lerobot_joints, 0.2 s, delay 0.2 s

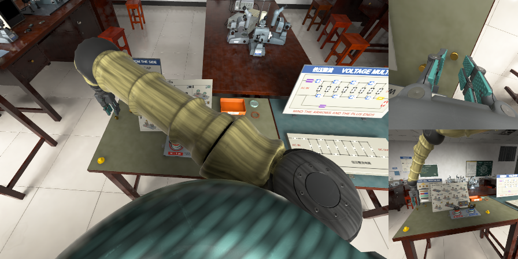R joints 98 -14 -13 49 18 -50 41, 965 -98 60, -1 -1 -100, 66 75 -1, 37. Torso joints 808. Base. Head -38 54. Camera 108 -46 833, 47 -36 -81, -62 -79 0
{"j1.pos": 97.7, "j2.pos": -13.7, "j3.pos": -12.5, "j4.pos": 49.3, "j5.pos": 18.2, "j6.pos": -50.4, "j7.pos": 41.5, "grip.pos": 33, "t1.pos": 807.8, "forward.pos": 0.0, "left.pos": 0.0, "turn_left.pos": 0.0, "pan.pos": -38.0, "tilt.pos": 53.7}

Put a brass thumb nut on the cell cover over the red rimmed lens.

{"j1.pos": 94.8, "j2.pos": -13.4, "j3.pos": -12.5, "j4.pos": 47.3, "j5.pos": 18.1, "j6.pos": -49.1, "j7.pos": 41.7, "grip.pos": 33, "t1.pos": 807.8, "forward.pos": 0.0, "left.pos": 0.0, "turn_left.pos": 0.0, "pan.pos": -38.0, "tilt.pos": 53.6}
